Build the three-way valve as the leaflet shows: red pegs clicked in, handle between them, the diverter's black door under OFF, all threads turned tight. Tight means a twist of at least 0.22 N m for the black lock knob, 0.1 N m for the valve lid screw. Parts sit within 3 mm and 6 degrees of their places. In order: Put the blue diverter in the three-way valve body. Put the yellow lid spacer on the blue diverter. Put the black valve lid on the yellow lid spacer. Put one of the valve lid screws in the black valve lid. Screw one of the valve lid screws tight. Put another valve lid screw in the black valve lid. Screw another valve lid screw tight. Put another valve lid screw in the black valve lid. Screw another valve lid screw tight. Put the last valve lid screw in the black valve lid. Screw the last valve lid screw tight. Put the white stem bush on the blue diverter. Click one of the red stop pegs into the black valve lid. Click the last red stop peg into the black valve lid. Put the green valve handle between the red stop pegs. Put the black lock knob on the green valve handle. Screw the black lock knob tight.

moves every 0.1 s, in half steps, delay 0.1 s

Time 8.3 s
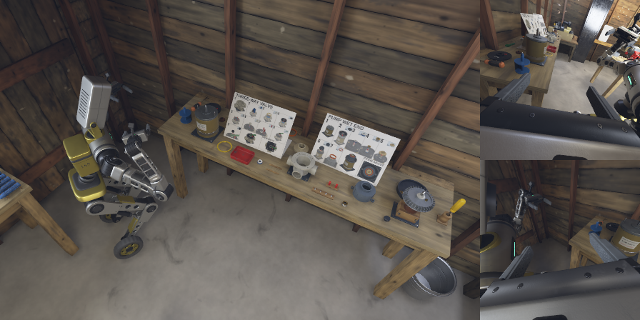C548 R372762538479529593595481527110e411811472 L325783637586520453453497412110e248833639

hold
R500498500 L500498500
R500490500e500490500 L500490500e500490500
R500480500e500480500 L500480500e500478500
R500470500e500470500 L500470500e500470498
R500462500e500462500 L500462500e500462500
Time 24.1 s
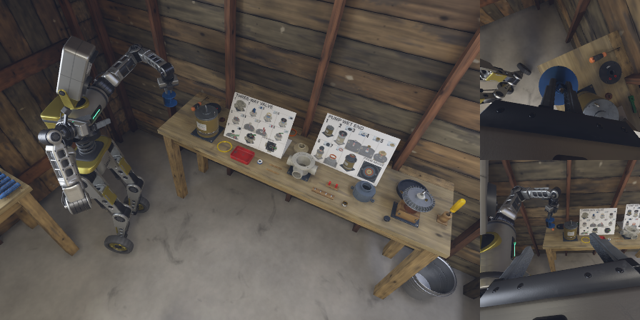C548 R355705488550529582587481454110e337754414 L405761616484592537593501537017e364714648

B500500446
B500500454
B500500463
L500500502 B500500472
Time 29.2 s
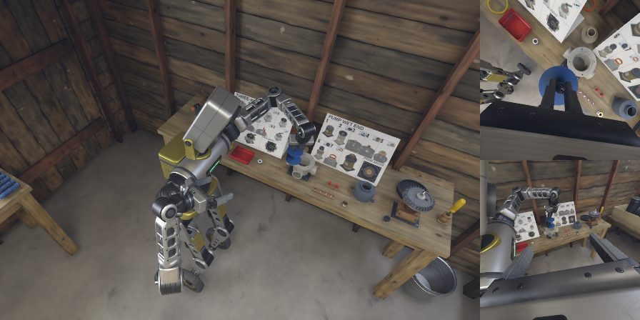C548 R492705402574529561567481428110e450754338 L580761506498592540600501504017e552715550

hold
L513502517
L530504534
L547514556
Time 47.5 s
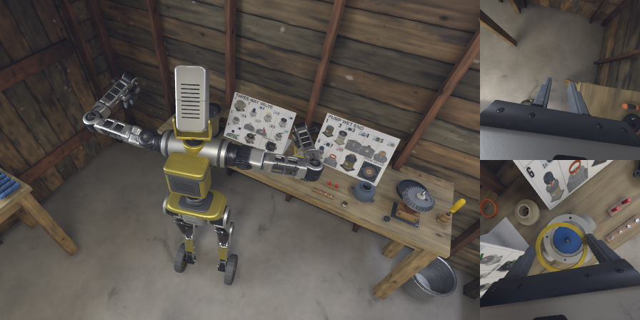C548 R605799535529594519555500416098e588739452 L349761587468593520553500585032e336729513

R505556497
R498544500
R498530500
R500516500
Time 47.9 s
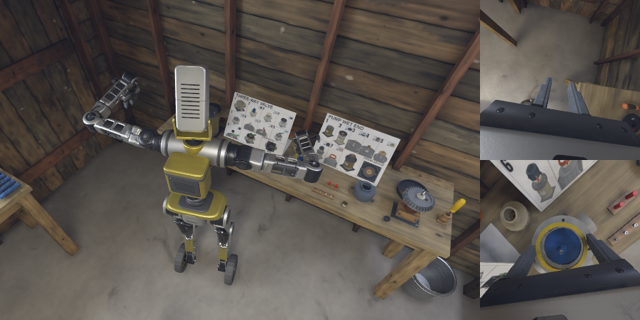C548 R606809534530593519552500415098e587743453 L349761587468593520552500585032e336729513

R500506500
hold
hold
hold
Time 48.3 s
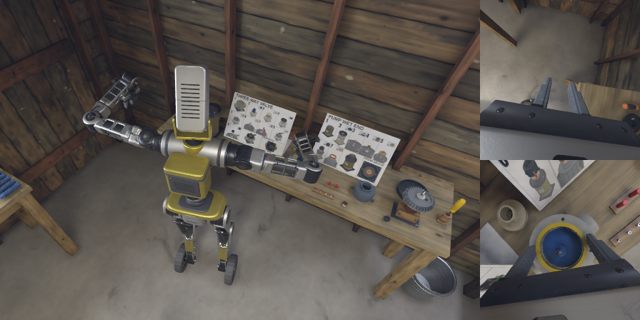C548 R606811534530593519552500415098e587744453 L349761587468593520552500585032e336729513

R498502500
R498504500
R498506500
R500506500
hold
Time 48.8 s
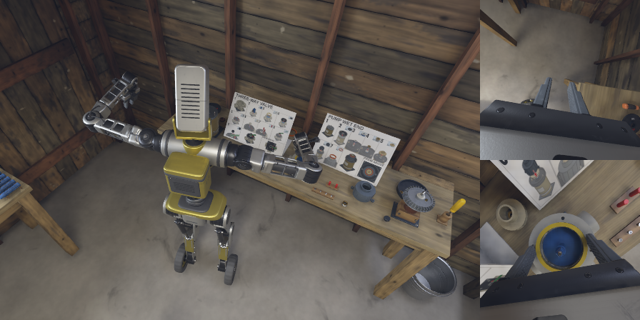C548 R606812534530593519552500415098e587744453 L349761587468593520553500585032e336729513

R500502500498500500500
hold
hold
hold
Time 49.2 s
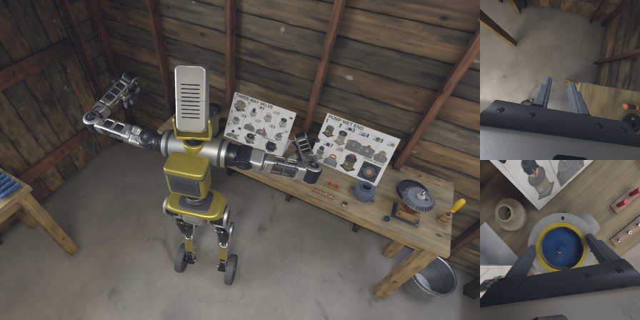C548 R606812534530594518552499415098e587745453 L349761587468593520553500585032e336729513

R500500500500500500512
hold
hold
hold
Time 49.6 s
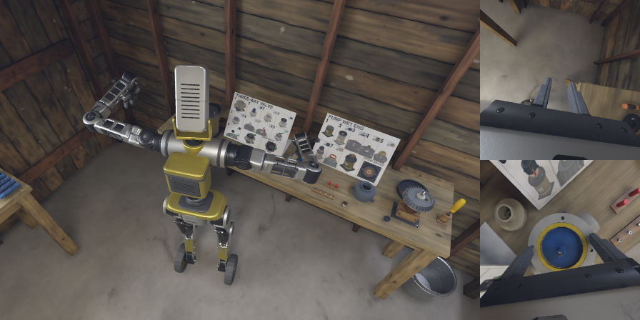C548 R606812534530594518552499415110e587745453 L349761587468593520552500585032e336729513

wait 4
R500478500500502500500
R498454498500504500500
R498426498502510498500
R497406495502514498500
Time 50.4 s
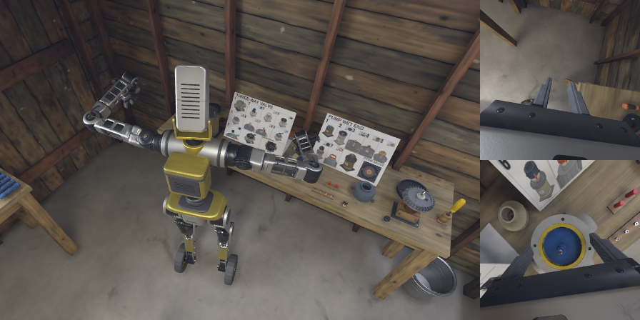C548 R606806533531593517550499414110e588740452 L349761587468593520552500585032e336729513

R489392492500516500500
R484386487500518500500
R475386481500518498500
R468390474500518498500
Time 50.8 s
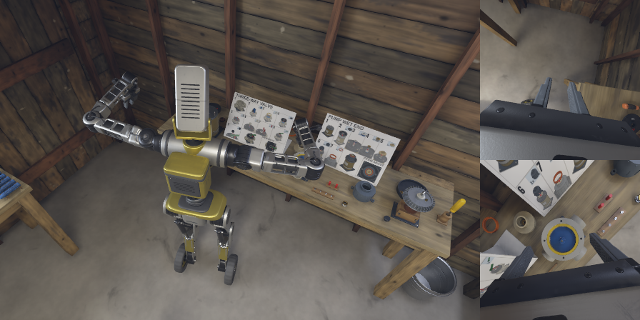C548 R603782531534593515539500408110e588734451 L349761587468593520552500585032e336729513

R463404471500516500500
R459424468498514500500
R462454473498512500500
R472478478500508500500
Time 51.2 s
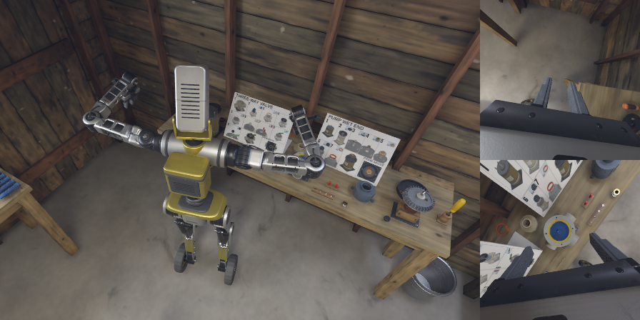C548 R595763525537592511528500404110e588733451 L349761587468593520552500585032e336729513

R484492489
hold
hold
hold
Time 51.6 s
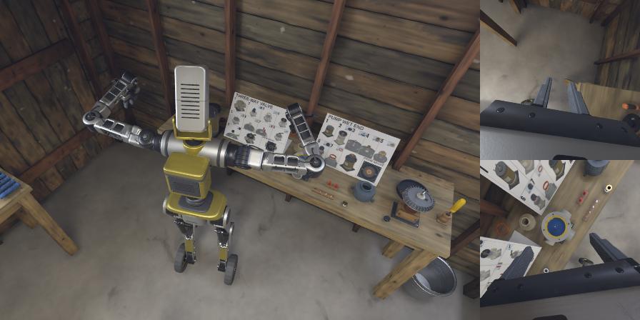C548 R592761523537592510526500403110e588731450 L349761587468593520553500585032e336729513

hold
B501500505
B503500513
R500500500 B505500522
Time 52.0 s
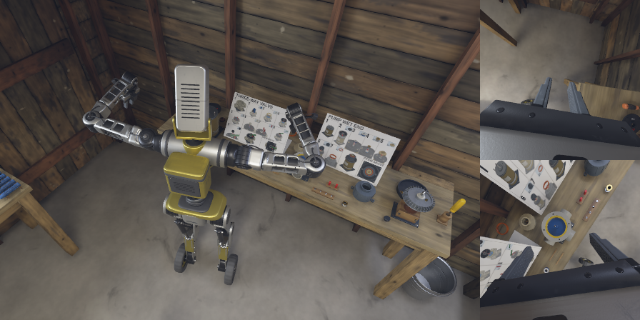C548 R591761524536593510527500404110e588731453 L348761586468593519552500586032e335729512

B508500530
R498500502 L498500500 B510500539
B511501547
L498500500 B513501555
